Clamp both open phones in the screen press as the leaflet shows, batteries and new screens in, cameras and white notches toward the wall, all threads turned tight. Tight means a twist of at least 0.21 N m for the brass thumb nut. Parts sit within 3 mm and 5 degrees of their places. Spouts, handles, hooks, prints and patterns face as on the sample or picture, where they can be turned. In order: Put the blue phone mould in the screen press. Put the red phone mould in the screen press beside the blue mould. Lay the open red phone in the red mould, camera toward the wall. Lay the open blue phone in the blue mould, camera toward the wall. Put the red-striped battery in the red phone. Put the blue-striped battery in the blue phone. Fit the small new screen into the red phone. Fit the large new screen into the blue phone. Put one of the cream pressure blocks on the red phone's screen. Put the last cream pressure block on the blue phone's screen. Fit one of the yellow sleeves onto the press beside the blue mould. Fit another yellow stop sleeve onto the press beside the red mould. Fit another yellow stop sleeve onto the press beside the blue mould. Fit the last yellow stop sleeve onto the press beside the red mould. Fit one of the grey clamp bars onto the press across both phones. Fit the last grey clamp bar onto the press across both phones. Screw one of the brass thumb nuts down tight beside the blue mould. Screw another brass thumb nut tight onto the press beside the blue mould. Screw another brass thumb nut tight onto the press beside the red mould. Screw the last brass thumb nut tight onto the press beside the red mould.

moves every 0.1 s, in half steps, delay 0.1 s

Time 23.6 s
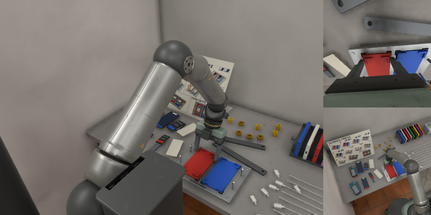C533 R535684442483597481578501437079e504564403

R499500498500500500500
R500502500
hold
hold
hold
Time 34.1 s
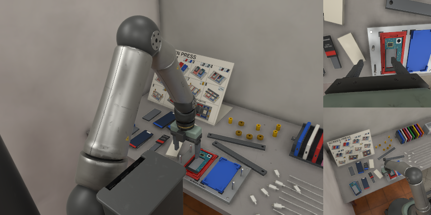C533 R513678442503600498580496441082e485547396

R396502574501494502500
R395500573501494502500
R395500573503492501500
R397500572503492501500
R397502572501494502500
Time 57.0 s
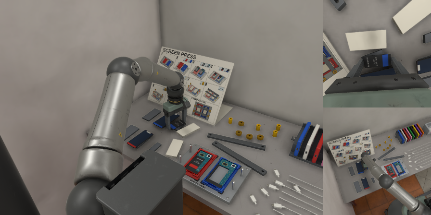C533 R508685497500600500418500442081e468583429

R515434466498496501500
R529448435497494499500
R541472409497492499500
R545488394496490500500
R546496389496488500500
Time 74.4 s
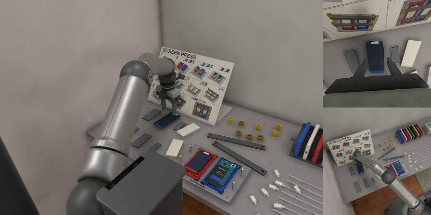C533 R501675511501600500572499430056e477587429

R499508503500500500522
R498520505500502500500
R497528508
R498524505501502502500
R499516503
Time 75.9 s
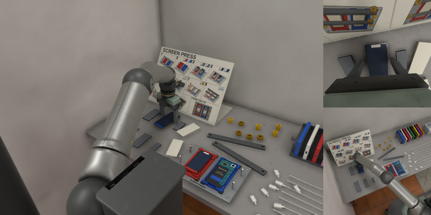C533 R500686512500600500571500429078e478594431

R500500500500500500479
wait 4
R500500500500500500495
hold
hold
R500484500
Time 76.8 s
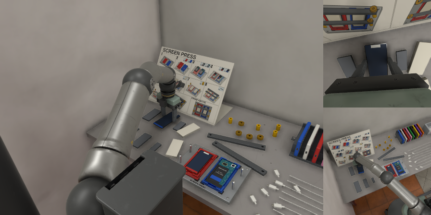C533 R500686512500600500571500429061e478594431

R501466497
R506442488
R514428473
R528436447498498501500
R541458423498496501500
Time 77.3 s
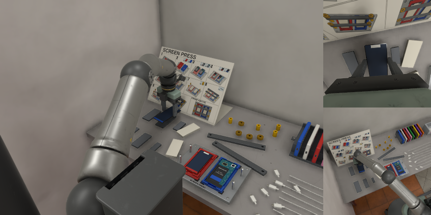C533 R502675509500600501571500429061e478585428

R548482406
R553496397500496500500
R555502393498496501500
R556502391498496501500
R555504393499496503500
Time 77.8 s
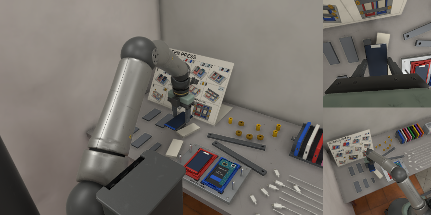C533 R515670483499600500573501432061e483563414

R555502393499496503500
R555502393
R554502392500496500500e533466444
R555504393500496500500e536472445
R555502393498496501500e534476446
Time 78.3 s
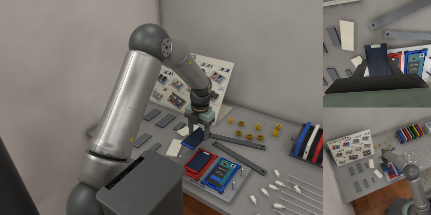C533 R531671453498600500576502435061e492552398

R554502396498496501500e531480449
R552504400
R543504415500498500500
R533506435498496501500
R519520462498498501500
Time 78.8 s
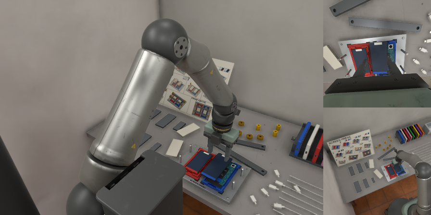C533 R545672426498600500578502437056e500546385

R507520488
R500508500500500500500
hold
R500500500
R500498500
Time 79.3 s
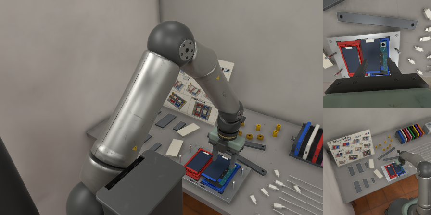C533 R547674421497600500578502438056e503547384

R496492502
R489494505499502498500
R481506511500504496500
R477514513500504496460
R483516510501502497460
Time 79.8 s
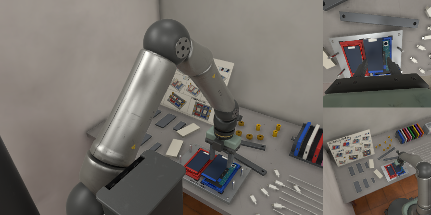C533 R544675423499600500577500436056e501547384

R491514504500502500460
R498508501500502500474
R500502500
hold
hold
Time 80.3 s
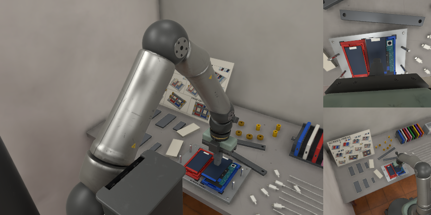C533 R543677424500600500576500435000e500547387

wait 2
R499510489
R497518479
R497520479
R498520487
R499514494
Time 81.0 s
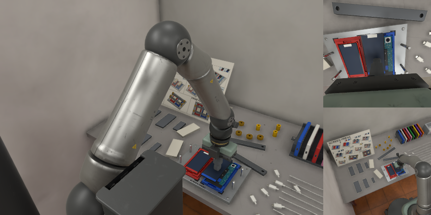C533 R542681420500600500576500435000e501548386

R501506497
R502504495500498500500
R506504488
R506504486500498500500
R507504483
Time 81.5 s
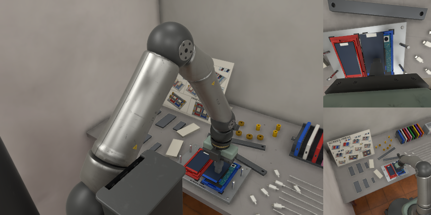C533 R543681418500600500577500436000e503548386

R507504483498498501500
R507504483498498501500
R506504486500498500500
R505504487500498500500
hold
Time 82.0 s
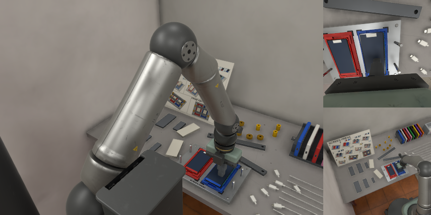C533 R545682414500600500578500438000e504548383

R501500497
R500492500
R500484500500500500540
R500484500500500500540
R500488500500500500540
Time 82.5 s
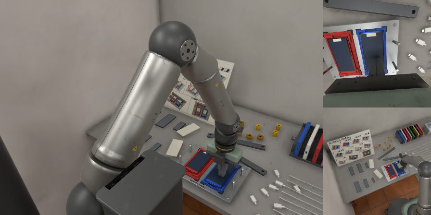C533 R545680413500600500578500438016e504547382

R501492502500500500529
hold
R500500500
hold
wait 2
R500484500
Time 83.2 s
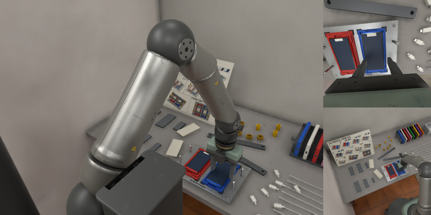C533 R545678413500600500578500438060e503546382

R497468504
R485460519500496500500
R467460538500492500500
R445474560500488500500
R429490579500484500504
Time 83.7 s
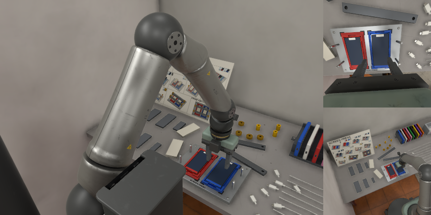C533 R540670419500600500581500441060e497542380

R421500589500482500500
R419502590500480500500
R419500590500480500500
R419502590500482500500e474514539
R425512583500484500500
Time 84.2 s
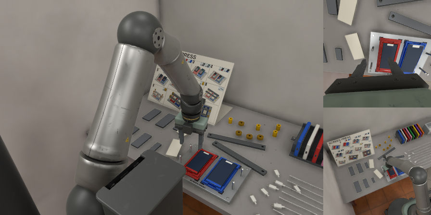C533 R518669444500600500590500457064e487543390

R436524571500486500500
R455544549500490500500
R475558527501494502500
R492550511
R498532501
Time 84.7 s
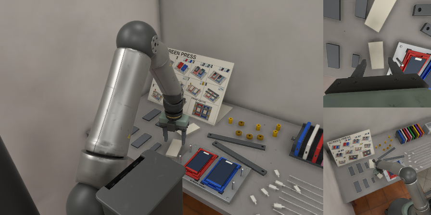C533 R505680458500600499594500466064e484551403

R500514500
R502506499
hold
hold
hold
R501510502
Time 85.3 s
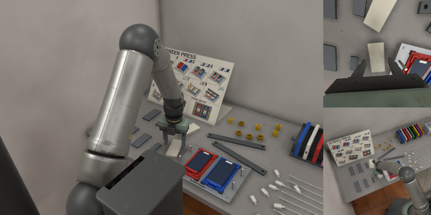C533 R505683458500600500594500466064e485554405

R499520503
R499522503
R500518500
R502512499
R500504500
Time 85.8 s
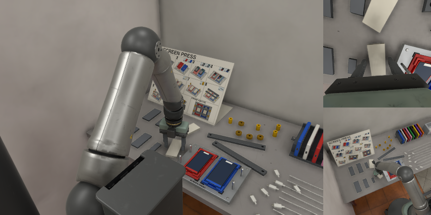C533 R505687458500600500594500466064e485556407

hold
R500500500499500498480
hold
hold
hold
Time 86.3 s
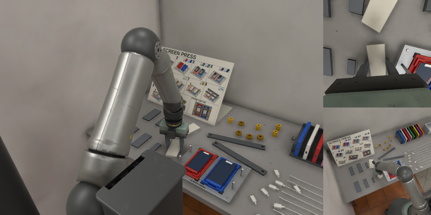C533 R505688458500600499594499466047e485557408

hold
R500500500500500500496
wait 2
R500484500
R500462500
R507434492500504500500
R516414479500508500500
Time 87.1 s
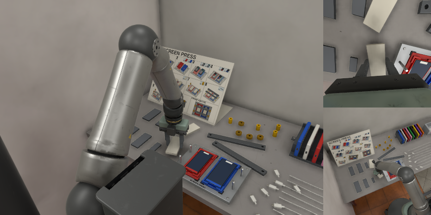C533 R505682458500600500594499465047e484554406

R535420457500514500500
R552444437500522500500
R567474423498526501500
R572498419498528501500
R562510430500526500500
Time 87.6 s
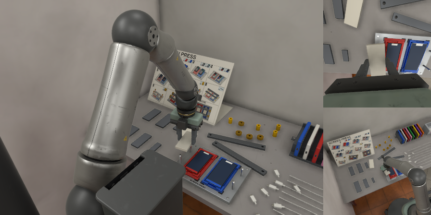C533 R518667443500600500586500449047e484543391

R546518447500518500500
R525536470499510498500
R512554488e527524518
R501548497
R500532500500500500500
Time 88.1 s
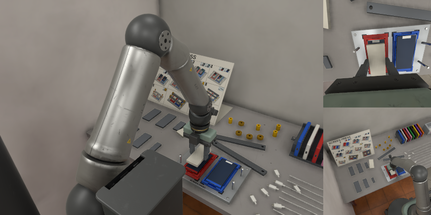C533 R527676433501600499579499438047e491545390

R498516501
hold
hold
hold
R500502500
R502506499
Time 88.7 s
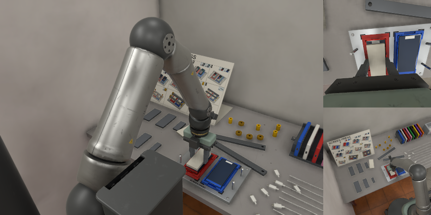C533 R527679433501600499579499438047e493547392

R502508499
R500506500
hold
hold
hold
R500500500500500500510
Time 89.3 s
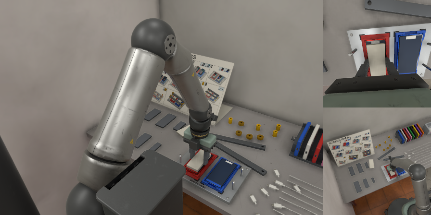C533 R527681433501600499579499438047e494548393

R500500500501500502509
hold
hold
R500492500
R500480500
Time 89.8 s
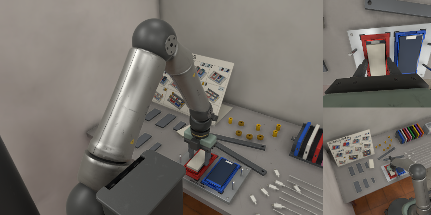C533 R527681433500600500579500438056e494548393

R500464504
R499450512500502500500
R497454530500506500500
R492476557500510500500
R491498582500514500508
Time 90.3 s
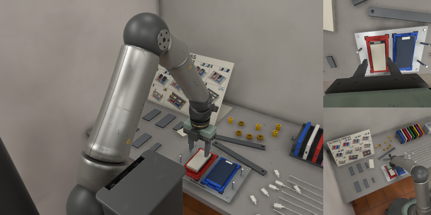C533 R526670437500600500577500436056e489545391

R489510601500518500500
R487514611500518500500
R487514615500518500500
R488512613500520500500
R487512606502518499500
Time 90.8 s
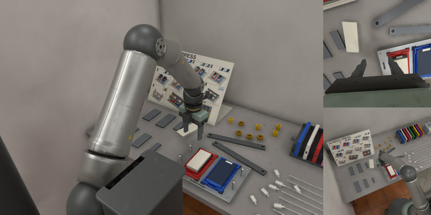C533 R523673464500600499566500425064e487555405

R489516587502514499500
R493524563502510499500
R497528539502506499500
R500526518
R500518504
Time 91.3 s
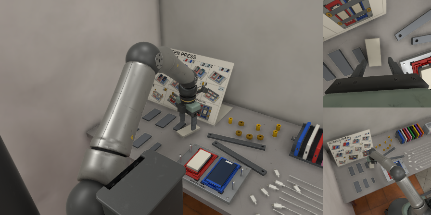C533 R521678485500600500557500418064e485570418

R500510500500500500500
R499502498
hold
hold
hold
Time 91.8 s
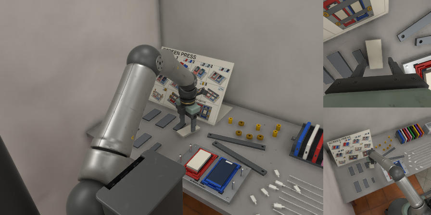C533 R521681485500600500556500417064e485572419

R502494504
R506488508
R518498518
R524510526500498500491
R519518522
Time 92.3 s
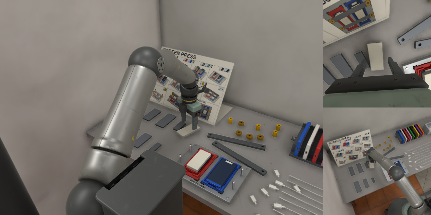C533 R523680488500600500557500418064e486573419

R510516511
R504510505
hold
hold
hold
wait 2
